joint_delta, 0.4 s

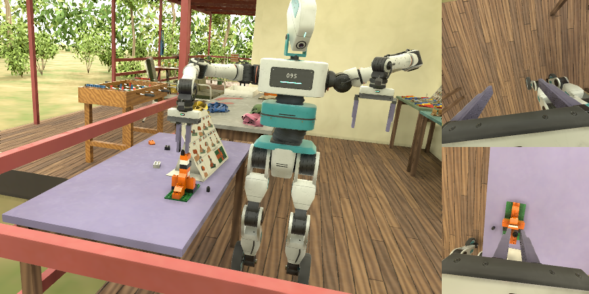R joints 96 41 -111 56 -76 79 12, 587 -380 190, -1 0 -100, 2 -100 0, 24. L joints -3 113 12 124 114 -84 36, 329 362 326, 0 0 -100, 0 -100 0, 128. Torso joints 398. Base. Camera 1999 101 618, -94 -21 -26, -24 97 7

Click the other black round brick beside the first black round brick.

R563523473642505502674500 L497501501500500502500500 B500500500
